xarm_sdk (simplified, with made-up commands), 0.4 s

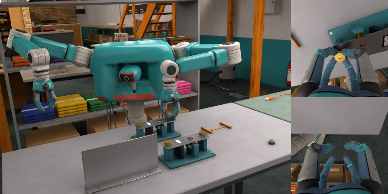R 419 -365 165, 0 1 -100, -32 -95 -1, 34, tips 0 -24 123, 24 0 123, 0 24 123, -24 0 123. L 384 166 85, 0 0 -100, 79 -62 0, 19, tips 0 16 123, 15 0 123, 0 -17 123, -19 0 123. Camera 1581 59 522, -96 0 -28, 1 100 -5
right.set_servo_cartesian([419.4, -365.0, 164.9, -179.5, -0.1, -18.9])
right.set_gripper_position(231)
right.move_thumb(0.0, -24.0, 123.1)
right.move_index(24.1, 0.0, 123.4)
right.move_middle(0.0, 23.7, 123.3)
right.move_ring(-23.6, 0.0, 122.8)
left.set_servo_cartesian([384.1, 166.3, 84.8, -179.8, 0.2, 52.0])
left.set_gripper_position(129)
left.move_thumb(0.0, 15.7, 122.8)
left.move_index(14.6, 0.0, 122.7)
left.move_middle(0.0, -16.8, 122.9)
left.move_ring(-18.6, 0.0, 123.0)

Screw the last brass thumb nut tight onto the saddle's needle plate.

right.set_servo_cartesian([418.5, -364.9, 165.0, -179.5, -0.1, -18.9])
right.set_gripper_position(230)
right.move_thumb(0.0, -23.8, 123.0)
right.move_index(24.6, 0.0, 123.5)
right.move_middle(0.0, 23.6, 123.3)
right.move_ring(-24.1, 0.0, 123.2)
left.set_servo_cartesian([381.2, 166.2, 85.4, -180.0, 0.5, -1.7])
left.set_gripper_position(27)
left.move_thumb(0.0, 0.5, 115.0)
left.move_index(-5.0, 0.0, 111.0)
left.move_middle(-1.0, 4.9, 111.0)
left.move_ring(4.4, 0.0, 110.0)
